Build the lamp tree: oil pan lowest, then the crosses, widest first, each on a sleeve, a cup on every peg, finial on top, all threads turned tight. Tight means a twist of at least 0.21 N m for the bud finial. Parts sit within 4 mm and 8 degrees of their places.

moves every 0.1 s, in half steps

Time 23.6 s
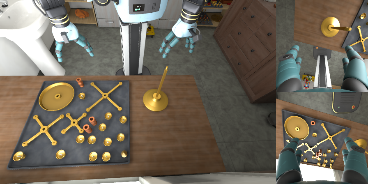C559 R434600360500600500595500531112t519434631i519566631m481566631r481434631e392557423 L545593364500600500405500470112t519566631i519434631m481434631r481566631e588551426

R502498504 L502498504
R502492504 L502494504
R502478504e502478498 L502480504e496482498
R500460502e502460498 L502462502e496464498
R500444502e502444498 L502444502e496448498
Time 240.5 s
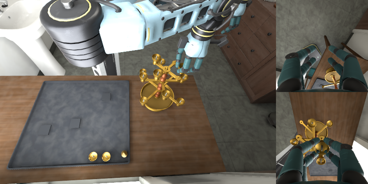C559 R544587333500600500505500400008t519487630i519511631m481513630r481486630e473536304 L620598419500600500541500409032t519524631i519476631m481476631r481524631e576530482

hold
hold
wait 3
R494500499
hold
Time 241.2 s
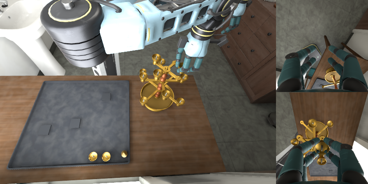C559 R544587333500600500505500400008t519487630i519511631m481513630r481486630e474537304 L620598419500600500541500409032t519524631i519476631m481476631r481524631e576530482

hold
hold
hold
R500514498500500502500
R502528496
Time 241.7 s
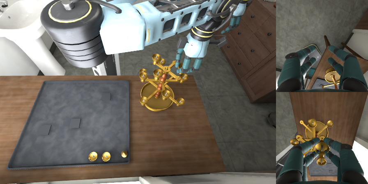C559 R544588333500600500505500400008t519487630i519511631m481513630r481486630e473537304 L620598419500600500541500409032t519524631i519476631m481476631r481524631e576530482

R502534496
R500532498
R498528500
R496522500500500500500
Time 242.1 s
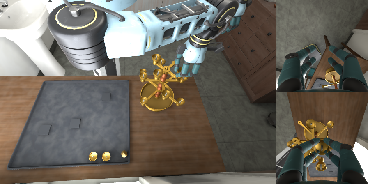C559 R545593333499600500505500400008t519487630i519511631m481513630r481486630e474539304 L620598419500600500541500409032t519524631i519476631m481476631r481524631e576530482

R496516500
R496512500e504500502
Ri501488495m501489496r501510496e504498502
hold
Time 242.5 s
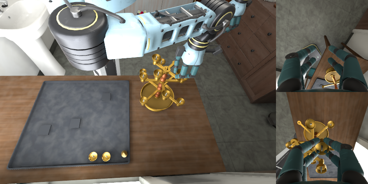C559 R545595333499600500505500400008t519487630i519511631m481513630r481486630e474540304 L620598419500600500541500409032t519524631i519476631m481476631r481524631e576529482

hold
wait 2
Rt500504499i501494498m501495498r501505498
R498498500t500501500i500501500m500501500r500501500
R498496500t500498500i500502500m500502500r500498500
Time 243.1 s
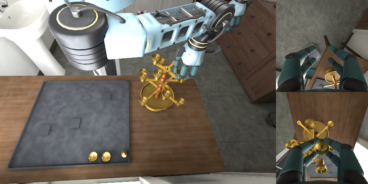C559 R545595333499600500505500400009t519487631i519512631m481514630r481485631e474540304 L620598419500600500541500409032t519524631i519476631m481476631r481524631e576529482

R498492500t500496500i500504500m500504500r500496500
R496488500t500489500i500512500m500510500r500489500
R496484500t500483500i500518499m500517500r500483500
R496474500t500488500i500513500m500512500r500487500
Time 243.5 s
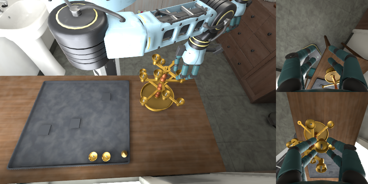C559 R545594333499600500505500400031t519476631i519523631m481523631r481475631e474539304 L620598419500600500541500409032t519524631i519476631m481476631r481524631e576529482

R496466498m500506500r500495500
R500460482t500499500i500501500
R499460462
R482470431
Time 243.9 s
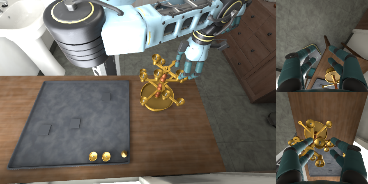C559 R545589331499600500505500400043t519470631i519529631m481529631r481470631e474537304 L620598419500600500541500409032t519524631i519476631m481476631r481524631e576529482

R459484406
R431506389e418500464
R408530380e400508464
R393558384e387516468
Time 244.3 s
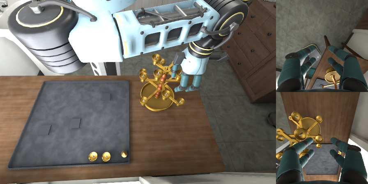C559 R537588314499600500505500400043t519470631i519529631m481529631r481470631e462537299 L620598419500600500541500409032t519524631i519476631m481476631r481524631e576529482

R388580394e386522476
R389598406e391524485
R387608416500500500500
R389612422
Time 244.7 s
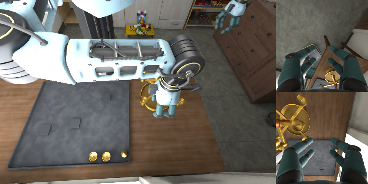C559 R520602298499600500505501400043t519470631i519529631m481529631r481470631e444540295 L619598419500600500541500409032t519524631i519476631m481476631r481524631e576529482

R386616424
R386616426
R384614427
R384612427
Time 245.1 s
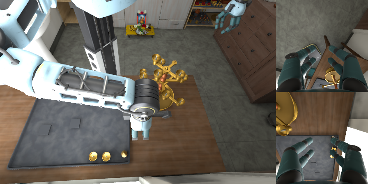C559 R502621286499600501505501400043t519470631i519529631m481529631r481470631e430544296 L619598419500600500541500409032t519524631i519476631m481476631r481524631e576530482

R382612427
R382612427
R384610427498500498500
R393602435e485516508
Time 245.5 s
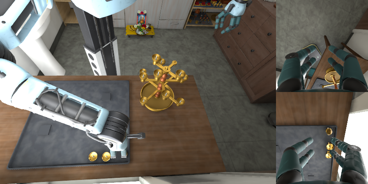C559 R484640274500600501505501400043t519470631i519529631m481529631r481470631e422547299 L619598419500600500541500409032t519524631i519476631m481476631r481524631e576530482

R406592442
R427574455
R449560470
R470538482
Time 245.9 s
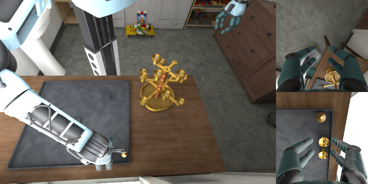C559 R471653266500600501505501400043t519470631i519529631m481529631r481470631e422550299 L619598419500600500541500409032t519524631i519476631m481476631r481524631e576529482

hold
hold
hold
hold
hold
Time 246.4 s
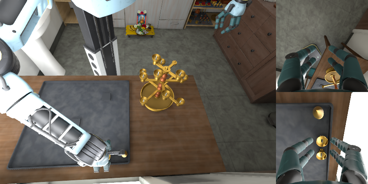C559 R470656264500600500505500400043t519470631i519529631m481529631r481470631e422551300 L619598419500600500541500409032t519524631i519476631m481476631r481524631e576529482

hold
R502498502
R502498504
hold
hold
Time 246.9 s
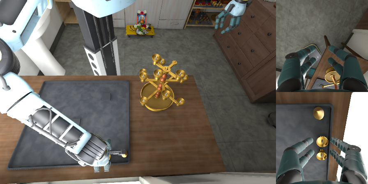C559 R470656265500600500505500400043t519470631i519529631m481529631r481470631e423551300 L619598419500600500541500409032t519524631i519476631m481476631r481524631e576529482

R500498502
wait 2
R500514502t500504500i500495500m500496500r500505500
R500530502
R500538502t500504500i500495500m500496500r500505500
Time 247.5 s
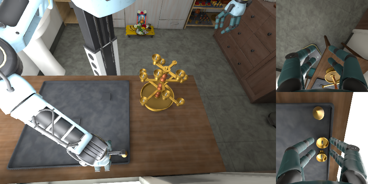C559 R470658265500600501505501400036t519473631i519525631m481527631r481474631e424552300 L619598419500600500541500409032t519524631i519476631m481476631r481524631e576529482

R500536502t500504500i500495500m500496500r500505500
R498528502t500504500i500495500m500496500r500505500
R498520502t500504500i500495500m500496500r500505500
R498512502t500504500i500496500m500496500r500505500
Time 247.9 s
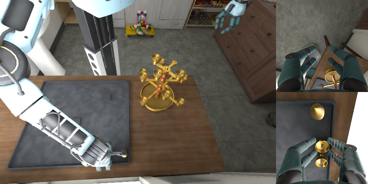C559 R470663265500600501505501400026t519478631i519520631m481522631r481480631e426555300 L619598419500600500541500409032t519524631i519476631m481476631r481524631e576529482

Rt500504500i500496500m500496500r500505500
Rt500504500i500496500m500496500r500505500
Rt500504500i500496500m500496500r500505500
Rt500504500i500495500m500501500r500499500
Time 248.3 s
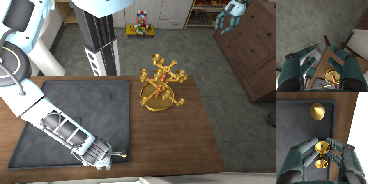C559 R470664265500600500505500400018t519483631i519517631m481519631r481483631e427556300 L619598419500600500541500409032t519524631i519476631m481476631r481524631e576529482

Rt500504500i500495500r500499500
Rt500499500i500495500
Rt499500500i500499499m500499500r500502499
Rt500503499i500494498m500494499r500508498
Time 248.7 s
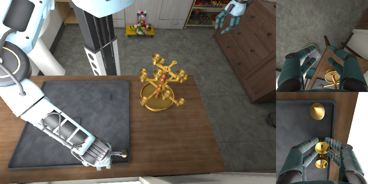C559 R470664265500600500505500400013t519484631i519514631m481520631r481482631e427556300 L619598419500600500541500409032t519524631i519476631m481476631r481524631e576529482

R500494502t500505498i500493497m500492498r500510497
R500486502t500505498i500492497m500492498
R500472502t500505499i500491497m500492498r500509497
R502460502i500491497
